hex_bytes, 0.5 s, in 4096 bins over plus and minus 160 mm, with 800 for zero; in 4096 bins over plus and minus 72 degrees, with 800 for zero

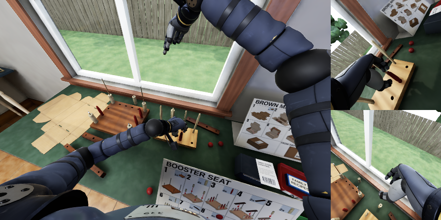R 0 186 522, -38 92 3, 1 -3 100, 25, tips 15 19 124, 15 74 125, 6 43 74, -10 40 66, -22 39 60. L 81 549 319, 18 97 14, -78 23 -58, 30, tips 14 -24 124, 24 -70 125, 6 -69 125, -10 -40 66, -21 -39 59. Base. Head 7 48. Camera 677, 0 75 66, 100 0 0

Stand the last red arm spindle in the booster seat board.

800800800800800800BC580080080080080080080080080080080080080080080081480B9F180180380EAEE800800800800800800800800800800800800800800800800800800800800
